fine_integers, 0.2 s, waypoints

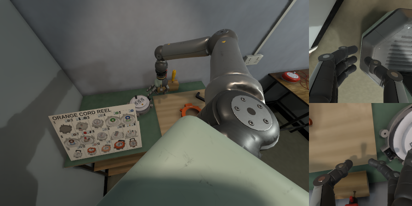R 479 -506 919, -2 -2 -100, 67 74 -3, 31, tips 0 -25 145, 23 96 135, 0 24 147, -23 101 131. L 121 283 435, 1 -1 -100, 1 -100 1, 13, tips 0 17 145, 23 -15 147, 0 -15 147, -23 -15 147. Base. Head -46 52. Camera 106 -56 1537, 43 -44 -79, -72 -70 0
47887,-50648,91897,-11316,-29185,410,3138,0,-2546,14481,2303,9612,13472,0,2361,14678,-2303,10050,13109,12058,28317,43543,31346,128,92,1344,0,1651,14477,2303,-1463,14661,0,-1464,14661,-2303,-1464,14661,0,0,0,-7982,9022

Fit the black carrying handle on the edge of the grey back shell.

44614,-54448,91068,-9526,-29861,285,3137,0,-2561,14475,2303,10053,13052,0,2311,14669,-2303,10383,12792,12091,28336,43518,31337,128,97,1396,0,1692,14491,2303,-1538,14658,0,-1539,14658,-2303,-1539,14658,-6,1,-3,-7976,9022
